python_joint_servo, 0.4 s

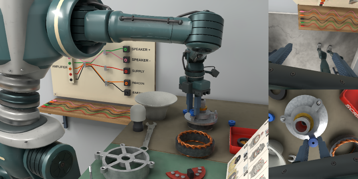R joints 85 78 -107 103 -97 69 52, 392 -425 82, 1 -1 -100, -43 -90 0, 25. L joints 72 -23 59 101 103 116 110, 442 372 251, 0 0 -100, 0 -100 0, 110. Torso joints 496. Base. Camera -543 -737 481, 81 49 -31, 51 -86 -2
right.servo_j([1.483, 1.369, -1.859, 1.801, -1.688, 1.207, 0.904])
right.gripper.move(0.025)
left.servo_j([1.264, -0.405, 1.029, 1.756, 1.795, 2.020, 1.919])
left.gripper.move(0.110)
torso.move(0.496)
base.move(0.000, 0.000, 0.000)

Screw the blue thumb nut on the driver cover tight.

right.servo_j([1.514, 1.368, -1.898, 1.802, -1.680, 1.195, 1.901])
right.gripper.move(0.019)
